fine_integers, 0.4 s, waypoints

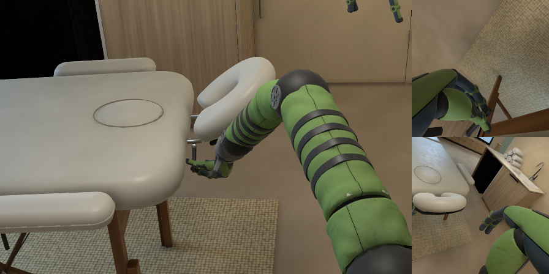R 612 -381 1022, 0 0 -100, 100 0 0, 118, tips 15 -28 141, 23 110 144, 6 110 144. L 890 1 630, 93 26 -26, 5 61 79, 10, tips 15 -31 147, 24 -54 146, 6 -57 146. Camera -295 747 1483, 73 -49 -48, -59 -80 -8
61220,-38090,102185,-22197,-22204,2,11810,1507,-2774,14082,2316,11015,14384,617,11042,14375,89000,97,63017,6469,18091,8573,955,1505,-3131,14714,2436,-5440,14575,597,-5732,14560

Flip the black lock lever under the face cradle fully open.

61232,-38080,102143,-22209,-22205,5,11810,1507,-2774,14083,2316,11015,14384,617,11042,14376,86785,-57,63507,5732,18226,8297,2510,1488,-1925,14757,2389,-6484,14430,657,-6354,14409
